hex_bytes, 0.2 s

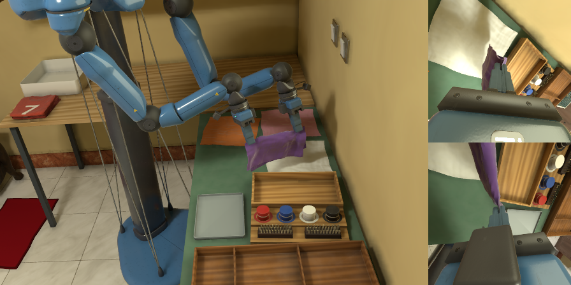R 59 837 1289, 23 95 -22, 31 -29 -91, 2. L 242 838 1352, 23 95 -21, 31 -28 -91, 2. Base. Camera 1798, -5 54 84, 100 9 0

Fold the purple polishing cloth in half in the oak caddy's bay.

8168AE8417B37F98F1F9C80996F86C7BF7F08F0FBF800800800
